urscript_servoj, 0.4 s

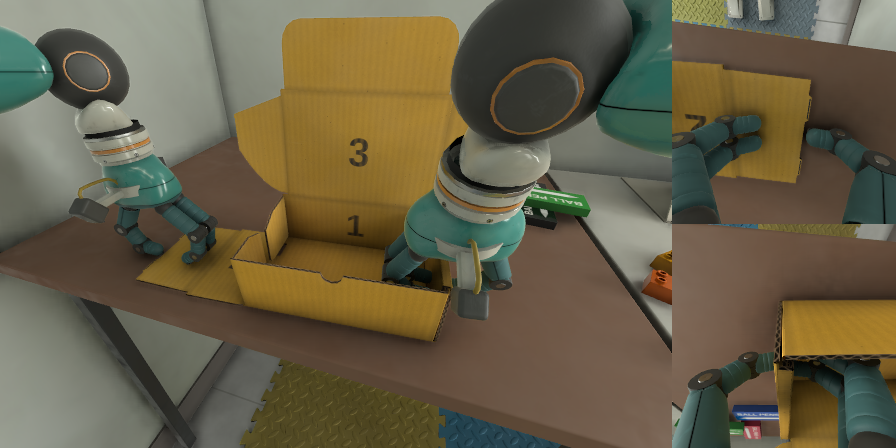R joints 68 33 -69 105 49 -88 -10, 439 -36 808, 28 0 -96, -5 100 -1, 4, tips 0 -11 128, 12 11 131, -12 10 131. L joints 43 60 -41 95 72 -83 -54, 450 312 782, 0 -10 -99, -2 99 -10, 43, tips 0 31 129, 12 -30 131, -12 -30 131. Torso joints 477. Base. Head 13 34. Camera 194 20 1048, 81 19 -56, 23 -97 0
servoj([1.1846, 0.5732, -1.2117, 1.8347, 0.8519, -1.5365, -0.1684]) # right
rq_move(246) # right
set_thumb([0.000, -0.011, 0.128]) # right
set_index([0.012, 0.011, 0.131]) # right
set_middle([-0.012, 0.010, 0.131]) # right
servoj([0.7588, 1.0491, -0.7166, 1.6524, 1.2504, -1.4441, -0.9415]) # left
rq_move(167) # left
set_thumb([0.000, 0.031, 0.129]) # left
set_index([0.012, -0.030, 0.131]) # left
set_middle([-0.012, -0.030, 0.131]) # left
set_torso([0.477])
set_base([0.000, 0.000, 0.0000])
set_head([0.2276, 0.5921])

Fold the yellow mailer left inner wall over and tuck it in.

servoj([1.1854, 0.5738, -1.2104, 1.8356, 0.8518, -1.5363, -0.1685]) # right
rq_move(255) # right
set_thumb([0.000, -0.002, 0.124]) # right
set_index([0.012, 0.005, 0.128]) # right
set_middle([-0.012, -0.004, 0.122]) # right
servoj([0.7719, 1.0230, -0.7276, 1.6627, 1.2369, -1.4524, -0.9102]) # left
rq_move(164) # left
set_thumb([0.000, 0.031, 0.130]) # left
set_index([0.012, -0.030, 0.130]) # left
set_base([0.000, 0.000, -0.0002])
